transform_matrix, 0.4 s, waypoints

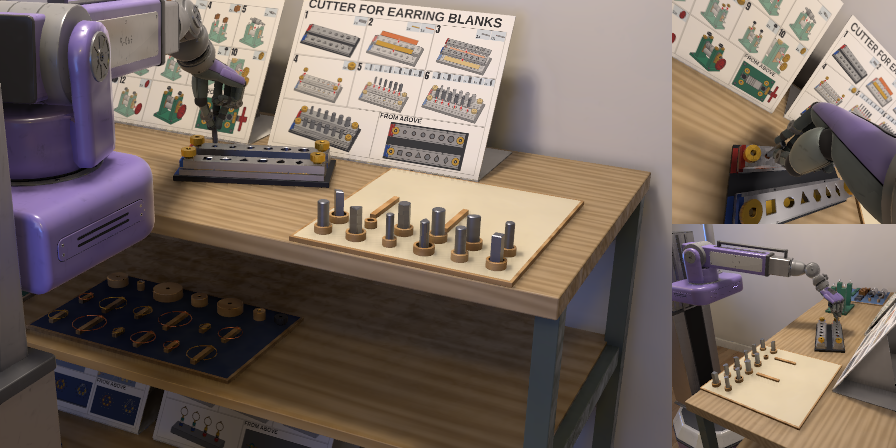R 695 175 85, 3 7 -100, 99 -15 2, 0, tips 16 42 122, 23 63 123, 6 51 123, -8 29 69, -18 31 62. Base. Camera -864 -854 626, 83 42 -37, 45 -89 1
matrix: 0.148 0.988 0.032 0.695 0.986 -0.150 0.067 0.175 0.071 0.022 -0.997 0.085; gripper: 0.000; thumb: 0.016 0.042 0.122; index: 0.023 0.063 0.123; middle: 0.006 0.051 0.123; ring: -0.008 0.029 0.069; little: -0.018 0.031 0.062
base: 0.000 0.000 0.000

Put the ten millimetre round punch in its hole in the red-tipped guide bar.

matrix: 0.148 0.988 0.032 0.696 0.986 -0.150 0.067 0.174 0.071 0.022 -0.997 0.079; thumb: 0.016 0.046 0.120; index: 0.023 0.061 0.123; middle: 0.006 0.048 0.122; ring: -0.008 0.030 0.069; little: -0.017 0.031 0.063
base: 0.000 0.000 0.001
